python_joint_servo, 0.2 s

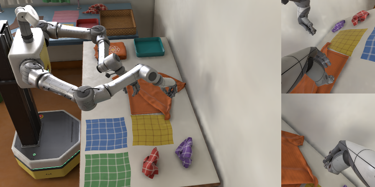R joints 75 60 -56 72 73 -58 20, 851 -378 170, 14 3 -99, 98 17 14, 0, tips 18 47 132, 26 56 136, 6 50 133, -11 55 131. L joints 91 9 -75 84 53 -72 71, 637 -253 86, 2 -1 -100, -88 47 -2, 35, tips 14 -25 134, 25 -76 136, 7 -76 135, -11 -76 131. Torso joints 548. Base. Camera 507 -1561 1288, 11 73 -68, 99 -13 2
right.servo_j([1.311, 1.039, -0.982, 1.259, 1.271, -1.012, 0.356])
right.gripper.move(0.000)
right.move_thumb(0.018, 0.047, 0.132)
right.move_index(0.026, 0.056, 0.136)
right.move_middle(0.006, 0.050, 0.133)
right.move_ring(-0.011, 0.055, 0.131)
left.servo_j([1.593, 0.165, -1.317, 1.469, 0.925, -1.257, 1.233])
left.gripper.move(0.035)
left.move_thumb(0.014, -0.025, 0.134)
left.move_index(0.025, -0.076, 0.136)
left.move_middle(0.007, -0.076, 0.135)
left.move_ring(-0.011, -0.076, 0.131)
torso.move(0.548)
base.move(0.000, 0.000, 0.000)

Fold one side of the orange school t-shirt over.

right.move_thumb(0.018, 0.045, 0.132)
right.move_index(0.025, 0.055, 0.136)
right.move_middle(0.006, 0.054, 0.135)
left.servo_j([1.617, 0.065, -1.324, 1.320, 0.916, -1.245, 1.241])
left.gripper.move(0.034)
left.move_thumb(0.014, -0.026, 0.134)
